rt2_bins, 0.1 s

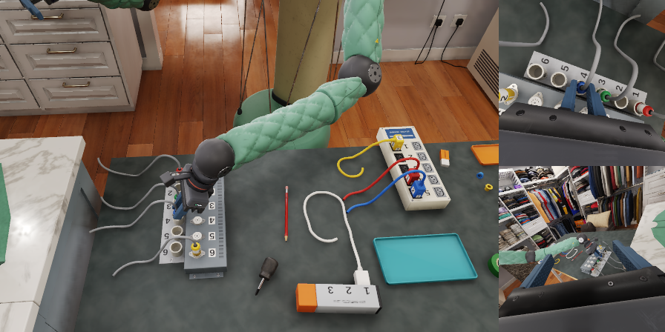R 878 -108 422, 16 98 -11, 98 -17 -13, 110. L 982 304 49, 38 -33 -86, -64 -76 0, 19. Camera 1288 761 855, -51 -39 -77, -61 79 1

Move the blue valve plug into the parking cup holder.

0 128 128 128 128 128 128 0 128 128 128 128 128 128 175
